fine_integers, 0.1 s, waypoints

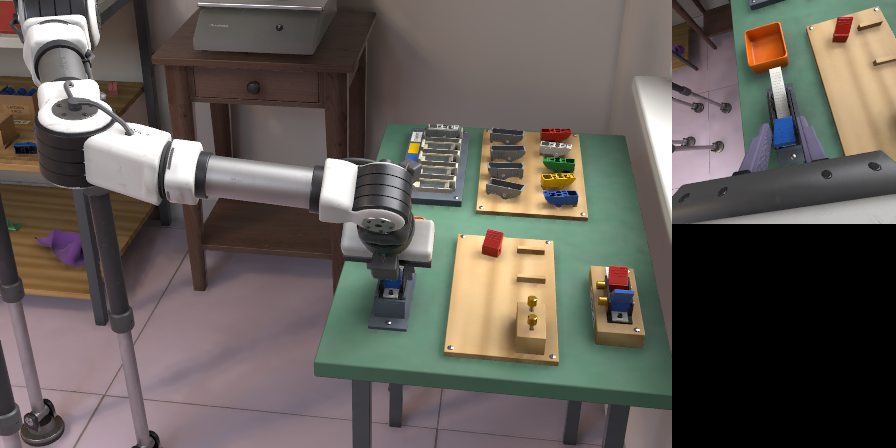R 789 -48 69, -17 57 -80, 96 27 -1, 34. Base. Camera 1205 -1057 760, -38 78 -50, 90 43 -2
78856,-4813,6857,-15580,-20576,-5034,3383,0,0,0

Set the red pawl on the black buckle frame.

78857,-4817,7561,-15602,-20598,-4985,3383,11,-55,-1
